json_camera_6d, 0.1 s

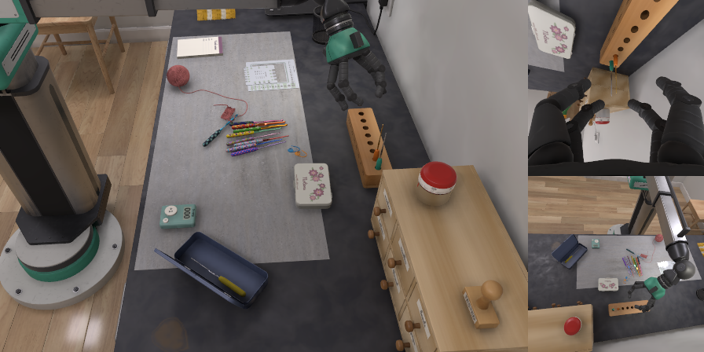R 222 -176 1002, 36 92 15, 86 -39 33, 92, tips 18 -43 147, 18 66 148, -18 26 147, -18 -26 147. Camera 801, -3 -68 -73
{"arm": {"position": [0.222, -0.176, 1.002], "rotation": [-0.363, -0.006, 0.932, 0.859, -0.389, 0.332], "gripper": 0.092, "thumb": [0.018, -0.043, 0.147], "index": [0.018, 0.066, 0.148], "middle": [-0.018, 0.026, 0.147], "ring": [-0.018, -0.026, 0.147]}}

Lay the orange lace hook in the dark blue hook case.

{"arm": {"position": [0.224, -0.174, 1.000], "rotation": [-0.362, -0.004, 0.932, 0.859, -0.389, 0.332], "gripper": 0.095, "thumb": [0.018, -0.043, 0.147], "index": [0.018, 0.068, 0.147], "middle": [-0.018, 0.026, 0.147], "ring": [-0.018, -0.027, 0.147]}}
